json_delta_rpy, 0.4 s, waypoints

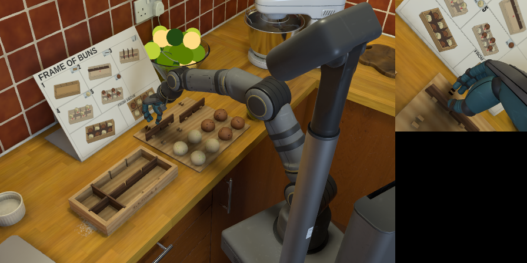R 592 180 79, -1 0 -100, 92 40 0, 18, tips 12 24 104, 20 54 105, 6 55 106. Base. Camera -422 614 927, 67 -39 -63, -51 -86 0

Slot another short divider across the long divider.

{"arm": {"position": {"x": 8.4, "y": -8.7, "z": -5.6}, "rotation": {"roll": -0.1, "pitch": -0.2, "yaw": -2.3}, "thumb": {"thumb_x": -0.1, "thumb_y": 0.0, "thumb_z": 0.0}, "index": {"index_x": 0.0, "index_y": 0.1, "index_z": 0.0}, "middle": {"middle_x": 0.0, "middle_y": 0.1, "middle_z": 0.0}}, "base": {"forward": 0.1, "left": 0.0, "turn_left": 0.0}}
